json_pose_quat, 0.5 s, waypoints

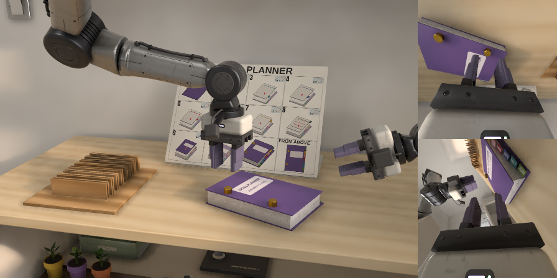R 117 -273 870, 44 84 -33, -15 -29 -94, 30. L 186 -41 869, 0 0 -100, 69 72 0, 34. Base. Camera -636 216 1184, 92 -25 -29, -26 -96 -1
{"right": {"position": [0.117, -0.273, 0.870], "rotation": [0.563, -0.791, 0.193, -0.138], "gripper": 0.030}, "left": {"position": [0.186, -0.041, 0.869], "rotation": [0.001, -0.374, -0.927, 0.001], "gripper": 0.034}, "base": [0.000, 0.000, 0.000]}

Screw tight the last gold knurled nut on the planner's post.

{"right": {"position": [0.114, -0.280, 0.873], "gripper": 0.094}, "left": {"position": [0.170, -0.027, 0.907], "rotation": [0.000, 0.064, -0.998, -0.002], "gripper": 0.085}}
